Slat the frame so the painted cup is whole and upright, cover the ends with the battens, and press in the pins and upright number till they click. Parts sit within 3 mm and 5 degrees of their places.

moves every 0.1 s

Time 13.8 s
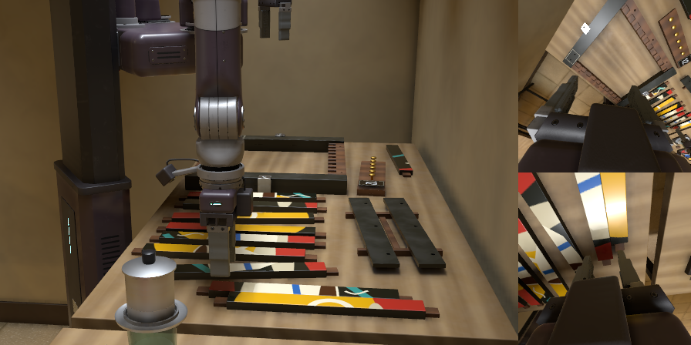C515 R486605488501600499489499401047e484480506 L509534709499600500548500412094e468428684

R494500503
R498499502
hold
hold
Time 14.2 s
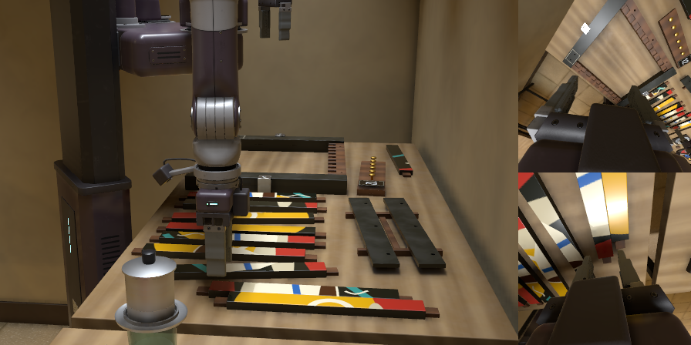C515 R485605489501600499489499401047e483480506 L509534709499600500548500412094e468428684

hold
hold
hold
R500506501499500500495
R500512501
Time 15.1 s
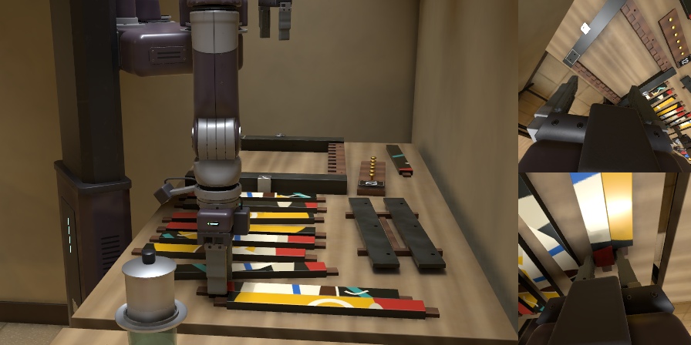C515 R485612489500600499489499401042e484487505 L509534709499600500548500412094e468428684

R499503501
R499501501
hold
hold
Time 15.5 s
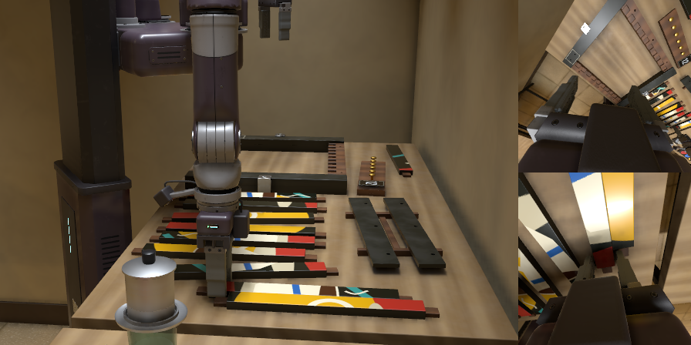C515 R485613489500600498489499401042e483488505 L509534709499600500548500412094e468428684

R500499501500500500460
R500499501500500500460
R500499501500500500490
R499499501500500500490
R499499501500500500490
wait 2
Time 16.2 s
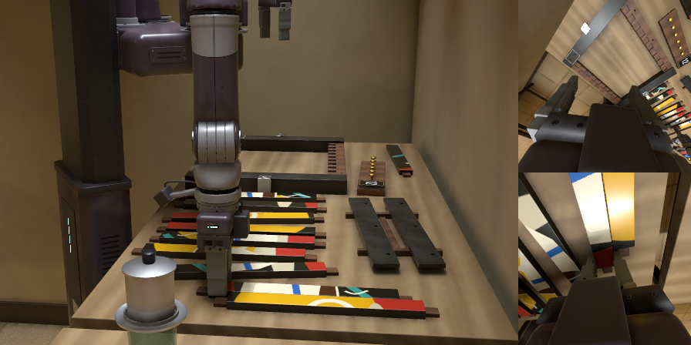C515 R485613489500600499489499401034e483488505 L509534709499600500548500412094e468428684

hold
hold
R500499505
R501499509
R501499511
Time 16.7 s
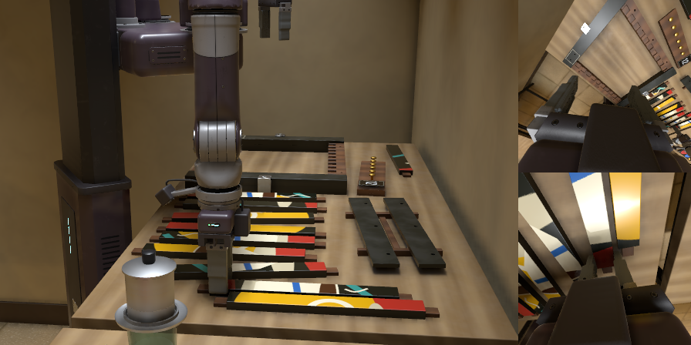C515 R485613491500600498489499401034e484488506 L509534709499600500548500412094e468428684

R500499510500500500510
R500499506500500500508
R500499502
hold
R500498501
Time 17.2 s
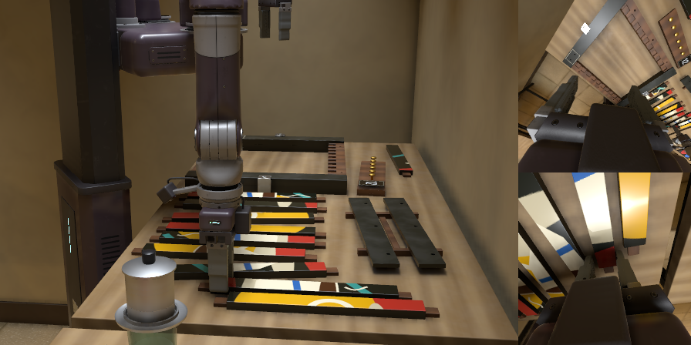C515 R485613493500600499489499401042e484487506 L509534709499600500548500412094e468428684

R500493501
R501486500
R509479496
R521476492500500500504
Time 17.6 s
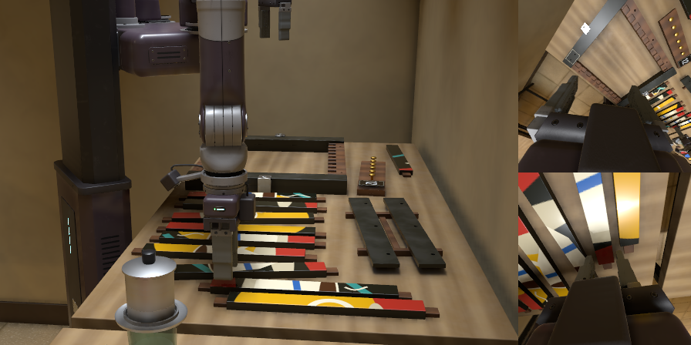C515 R488606492500600498489498401042e486482507 L509534709499600500548500412094e468428684

R537482485
R550490479
R555495477
R553495478500500499504
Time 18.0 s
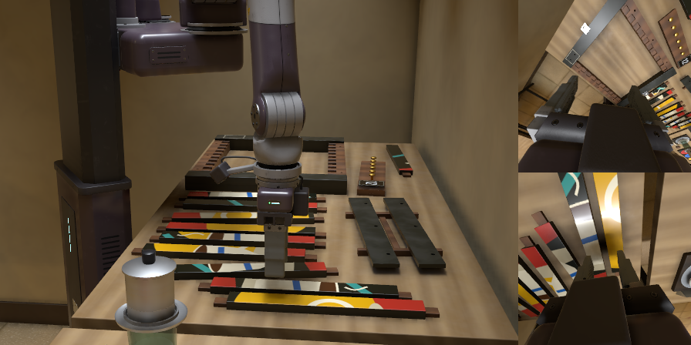C515 R510602482500600499489499401050e500480508 L510534709499600500548500412094e468427684

R545496482
R534496486
R524497490
R514498494
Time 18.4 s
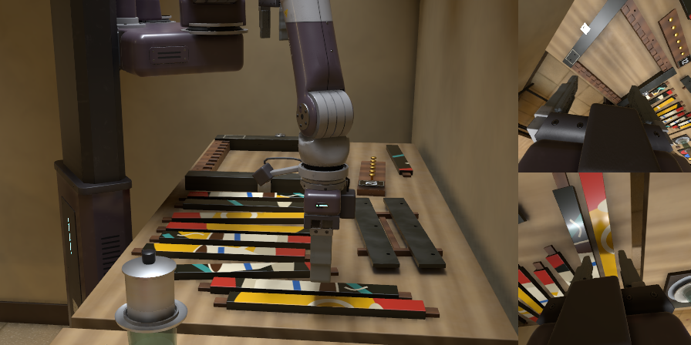C515 R524601476500600499489499401050e509483510 L509534709499600500548500412094e468428684

R506499497
hold
hold
hold
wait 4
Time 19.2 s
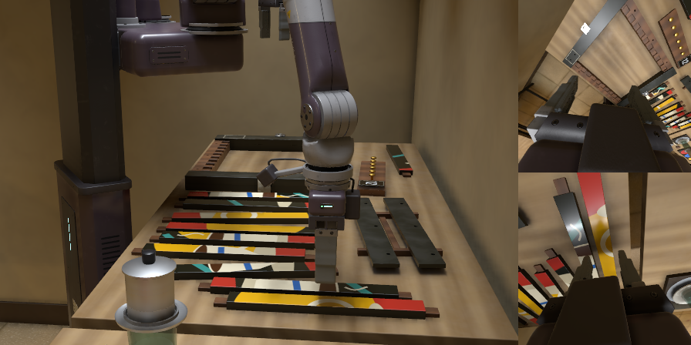C515 R525601476501600499489499401050e509484510 L509534709499600500548500412094e468428684

R499507501500499500491
R499515500
R499521500
R499521500500500500500
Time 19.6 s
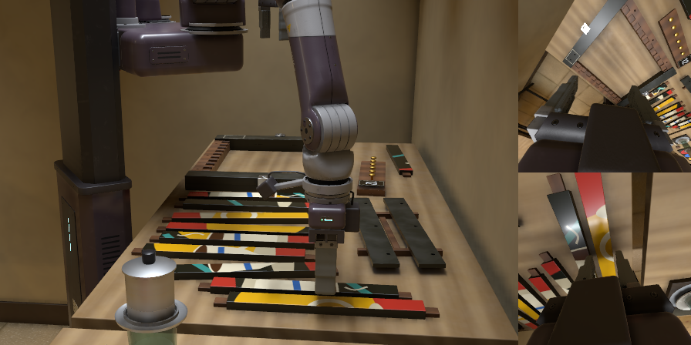C515 R525607476501600499490499401041e510490509 L509534709499600500548500412094e468428684

R499518500
R499513500
R499508500
hold
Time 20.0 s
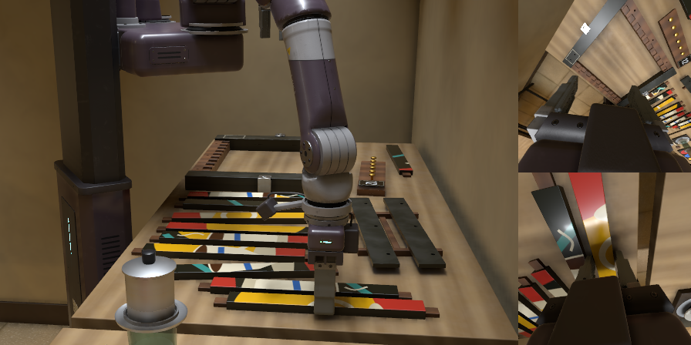C515 R525614475501600499490499401041e509497509 L509534709499600500548500412094e468428684

R500500501
R500499501500500500460
hold
R499499500
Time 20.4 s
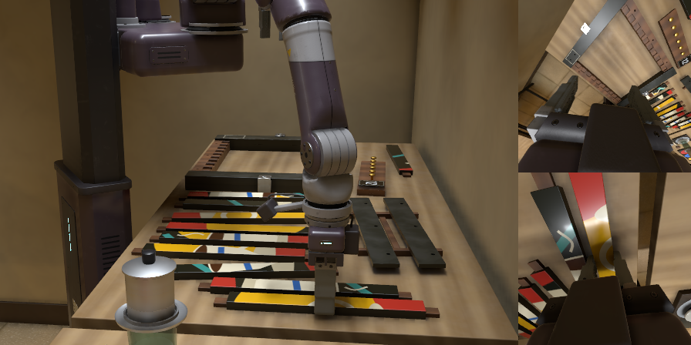C515 R525614476501600499490499401034e510497509 L509534709499600500548500412094e468428684

hold
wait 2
R500493501
R500484501
R499471503500499500500
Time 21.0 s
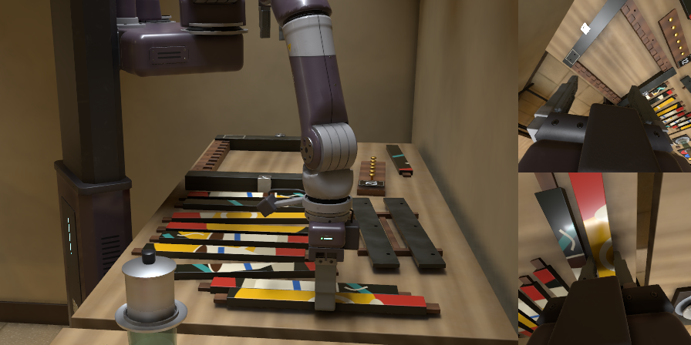C515 R525611475501600499490499401034e510494509 L509534709499600500548500412094e468428684

R499460507500497500500
R499453520501490500500
R499454534501483500500
R499467548501477500500
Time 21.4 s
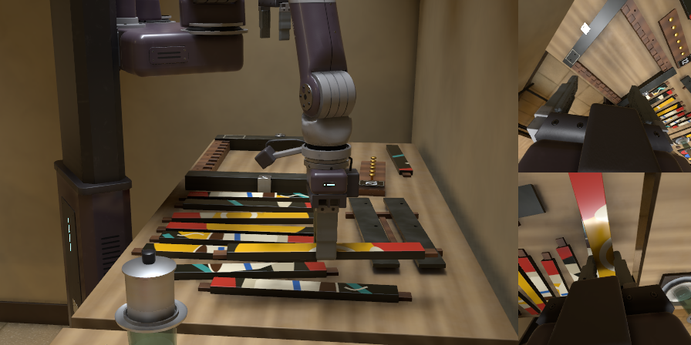C515 R525593483501600498504498400034e510473513 L509534709499600500548500412094e468428684

R499481558501472501500
R500491562501470501500
R500496563501469500500e517485521 Le500501500
R499497562501469500500e516489525 Le501501500
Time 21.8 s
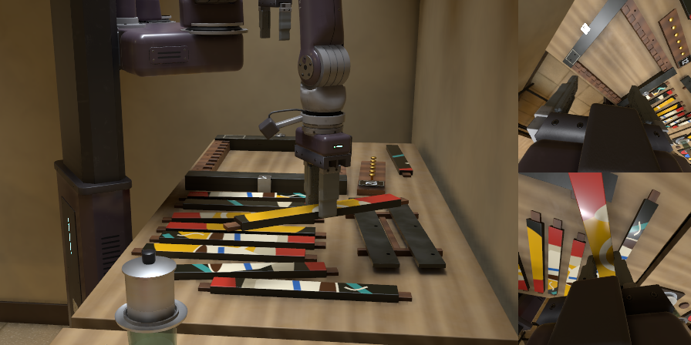C515 R526588509501600499546498411034e516463523 L509534709499600500548500412094e468428684

R499497561501470500500e509494538 Le500499500
R499496561501470500500e500497550 Le500499500
R498496563501469500500e495498556 Le500499500
R498496564501468500500e493498557 Le500499500
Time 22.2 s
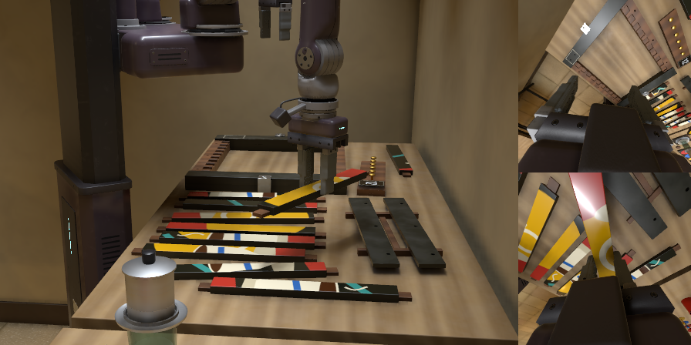C515 R526587536501600499581499442034e519460543 L510534709499600500548500412094e468427684

R499497561501469500500e492499556 Le500499500
R499497560501469500500e491499555 Le500499500
R499496560501469500500
R500496560501469500500
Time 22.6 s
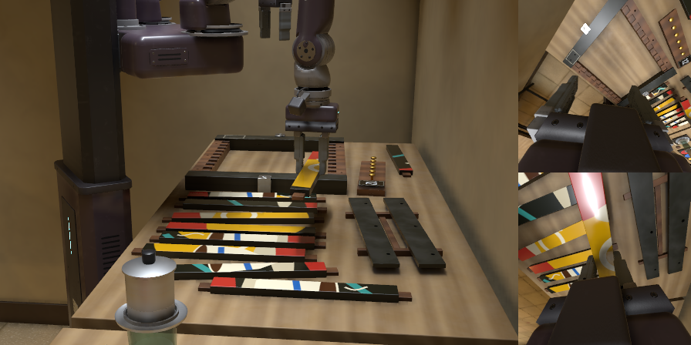C515 R526586564501600499599499485034e519459566 L510534709499600500548500412094e468427684

R501496561501469500500
R501495561501468501500
R501495561501468501500
R502495561501469500500e492497549 Le500499500
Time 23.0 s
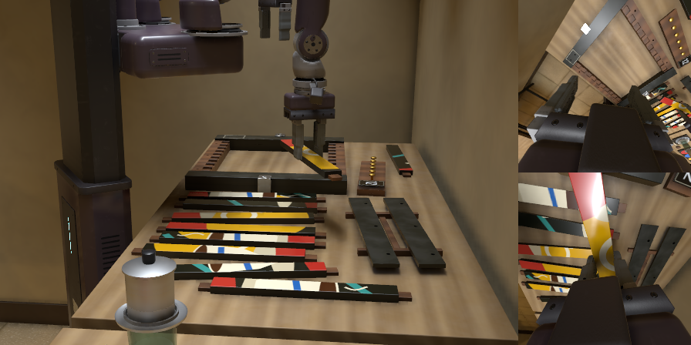C515 R527585591501600500595499531034e520459589 L510534710499600500548500412094e468427684

R502495562501469500500e496497551 Le500498500
R502495563501469500500
R502495563501469500500e494497548 Le500500500
R502495560501470500500e498497548 Le500501500
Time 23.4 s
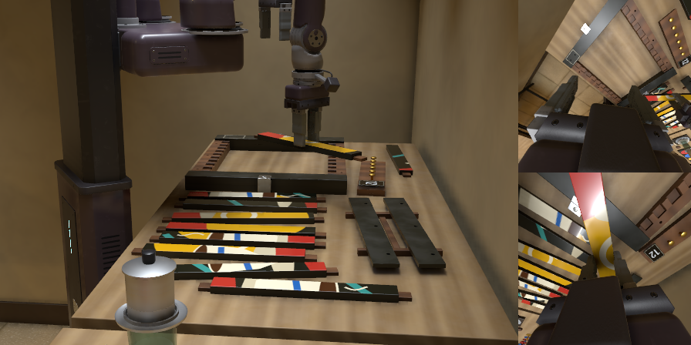C515 R527584618501600500570500571034e522457614 L509534710499600500548500412094e468427684

R502495555501473500500e499497544 Le500502500
R502496546501477500500
R501497531501485500500
R501497521500490500500
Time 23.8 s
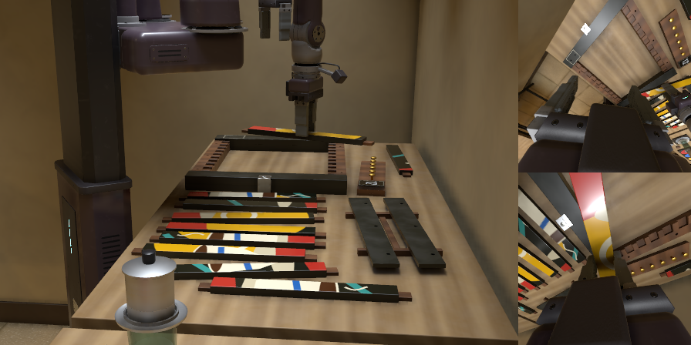C515 R528583637500600501543499590034e521457628 L509534710499600499548500412094e468427684

R501497518500491500500
R500499517501491500500
R499499516501492500500
R500499516500492499500
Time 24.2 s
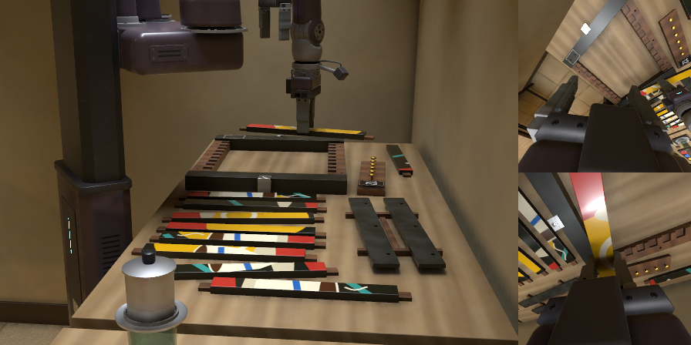C515 R528583645500600501531499595034e518457632 L509534710499600500548500412094e468427684

R500499520500489499500
R499498535500482500500
R499497546500477500500
R500497542501479500500
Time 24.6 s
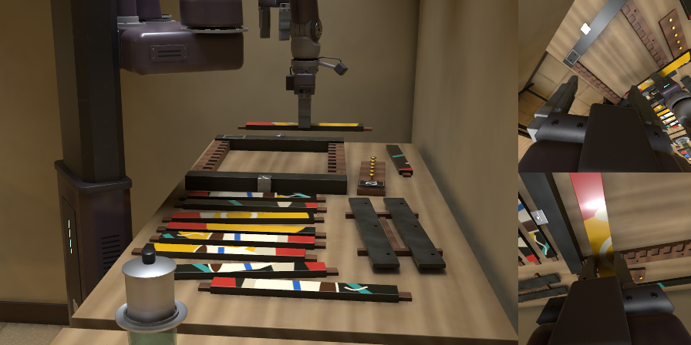C515 R529582659501600500506500600034e514460638 L509534710499600500548500412094e468427684

R500498532501484500500
R500498523501488500500
R500498516501492500500
R500498508501495500500
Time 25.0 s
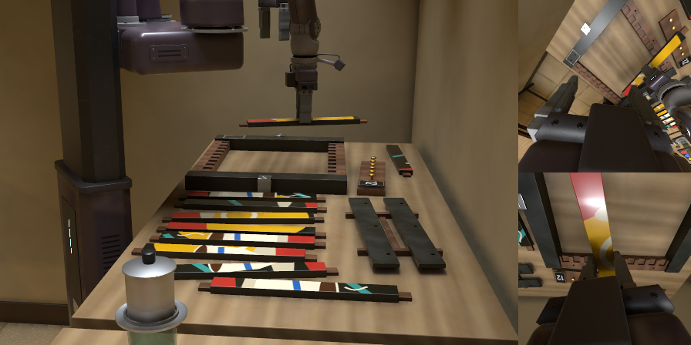C515 R529582671501600501486499599034e512463642 L509534710499600499548500412094e468427684

R499499501
hold
hold
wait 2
R500499498
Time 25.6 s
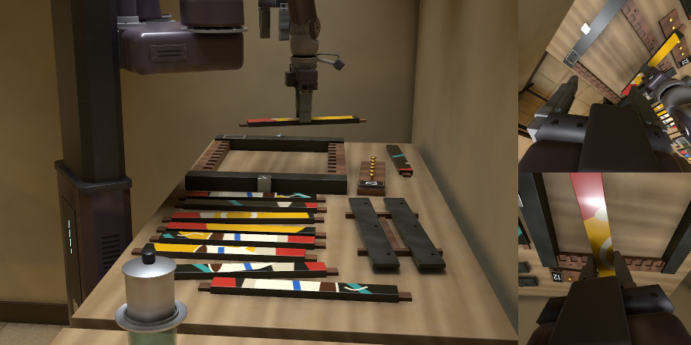C515 R529582672501600501484499599034e512463642 L509534710499600499548500412094e468427684

R500499497
hold
hold
hold
B495503494
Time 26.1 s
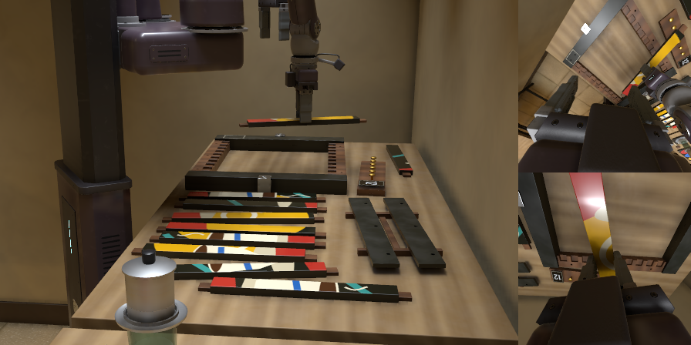C515 R529582671501600501484499599034e512463642 L509534710499600499548500412094e468427684

B483509480
B470516463
B460522450
B454525444
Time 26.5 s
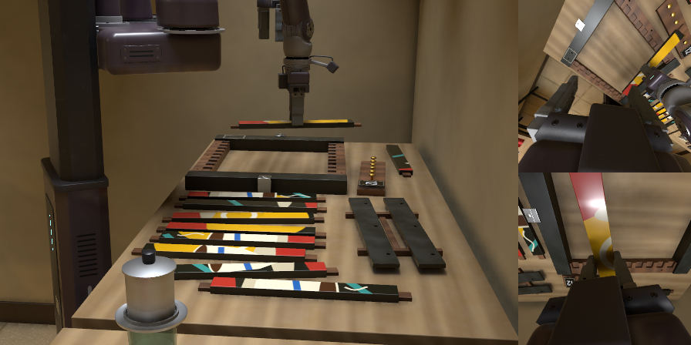C515 R522582662500600501494499600034e501462635 L506534702499600500539500408094e461427681

B454525445
B460522452
B472516465
B485509481
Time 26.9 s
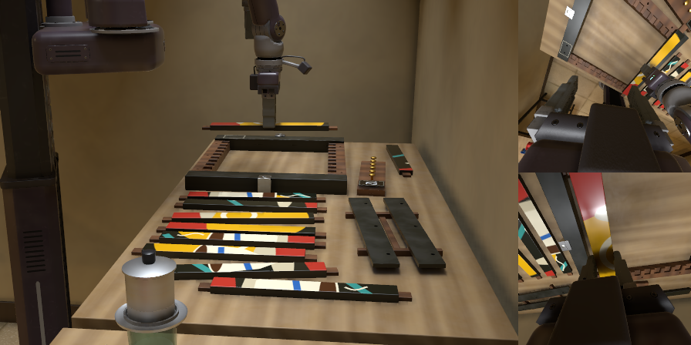C515 R506581652502600501509499600034e484463627 L496534693500600500525500403094e452427678

hold
hold
hold
hold
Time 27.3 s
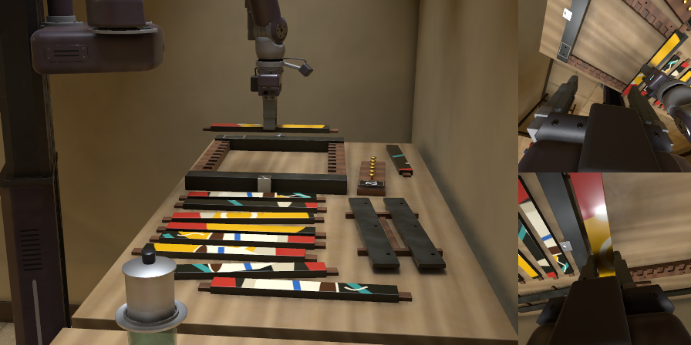C515 R508582651501600501510499600034e484463626 L499534693499600500524500403094e451427678

hold
hold
hold
hold
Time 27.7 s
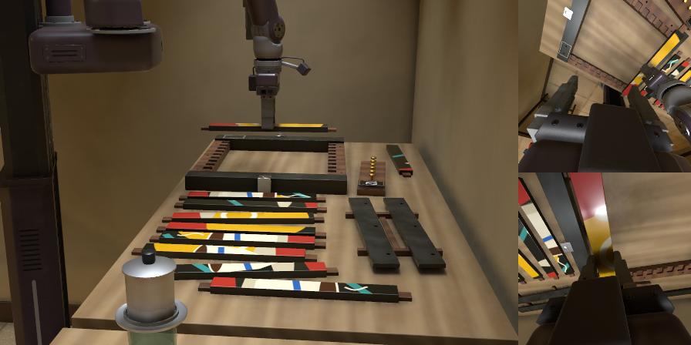C515 R506582651501600501510499600034e483463626 L497534693499600500524500403094e451427678

hold
hold
R499501498
R499503497
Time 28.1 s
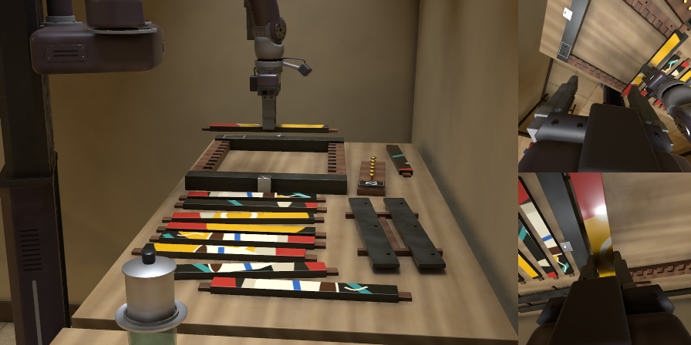C515 R507582651501600501510499600034e483463626 L498534693499600500524500403094e451427678

R500503497
R500503497
R500502498500501500500
hold
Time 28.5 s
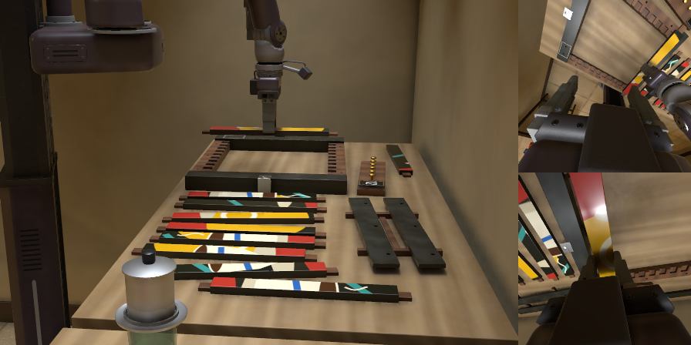C515 R507584650501600501510499599034e484465626 L498534693499600500524500403094e451427678

R499498499
hold
hold
hold
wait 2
